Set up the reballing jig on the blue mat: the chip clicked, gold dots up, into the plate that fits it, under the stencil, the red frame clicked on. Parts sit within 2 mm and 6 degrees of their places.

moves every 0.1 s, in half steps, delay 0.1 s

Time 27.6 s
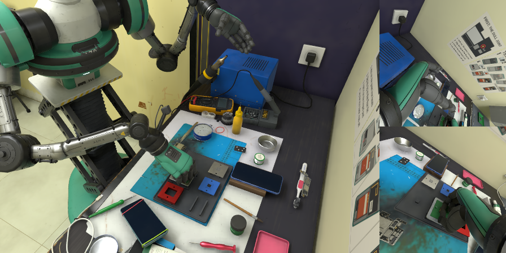C542 R496665376507599514589500455000t517540606i519551608m507544568r490541561l478540555e386631366 L534588446503525403407464488096t515512623i521394624m504394625r487393622l472396602e475640518

R500504500
R500506500i501497498
Rr500500499l501500499
Rm500500499
hold
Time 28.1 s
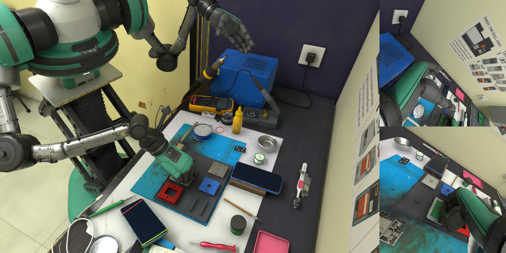C542 R496665376507599514589500455000t517540606i520551607m507544567r490541560l478540554e386631366 L534588446503525403407464488096t515512623i521394624m504394625r487393622l472396602e475640518

hold
R500502500t500501500i500500499
R500496500t499492503i498511501m500500503r500500502l500500502
R502484500496494501500t497481502i497523501m500500506l500500503
R504474501493486504500t498478502i496525500m500500506r500499506l500499503
R516476506485470506500t498483500m500500505r500499505l500500502
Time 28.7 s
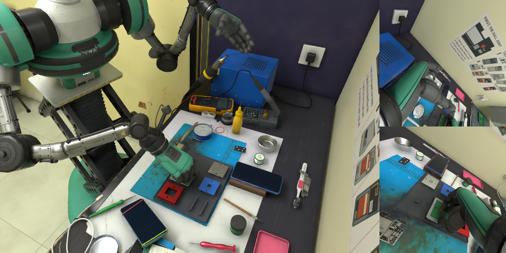C542 R496664376507599513590500456004t516533608i518561608m507543569r490541561l479540555e387630365 L534588446503525403408464488096t515512623i521394624m504394625r487393622l472396602e475640518

R530484511479456507500t500491499r500499504l500500502
R538492511473446507500
R540496511470442503500l500500502
R538498511469440499500
R536498514470440497500
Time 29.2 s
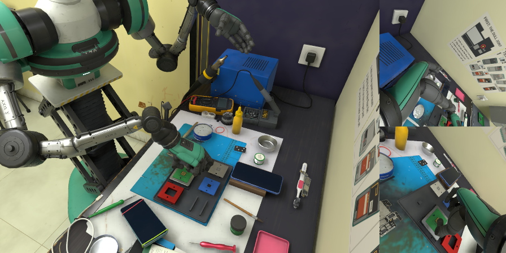C542 R503661377500600494600500494030t515516607i516578607m507543574r490540566l478540558e396624363 L534588446503525403408464488096t515512623i521394624m504394625r487393622l472396602e475640518

R536498512469440493500l501499501
R536498512471440491500
R536500512472440486500
R536500512473440484500
R536500512475440482500
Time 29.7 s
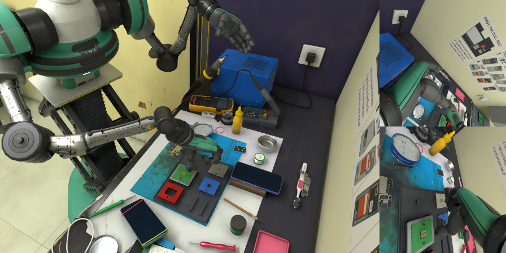C542 R513660379515594471588500547030t515516607i516578607m507543574r490540566l479539560e403618362 L534588446503525403408464488096t515512623i521394624m504394625r487393622l472396602e475640518

R536500512476440479500
R531504509480442478500
R524508506484448477500
R515510502489462482500
R504510501495476489500
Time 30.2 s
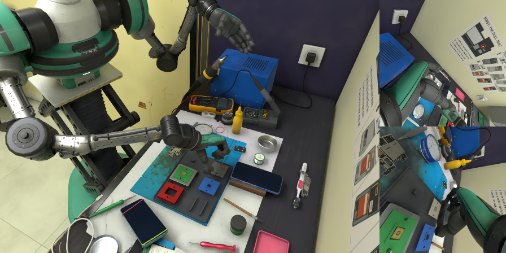C542 R524661382550581470551500586031t515515607i516578607m507543574r490540566l479539560e406616362 L534588446503525403408464488096t515512623i521394624m504394625r487393622l472396602e475640518

R500506500499488494500
hold
hold
R500498500
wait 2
R500508502
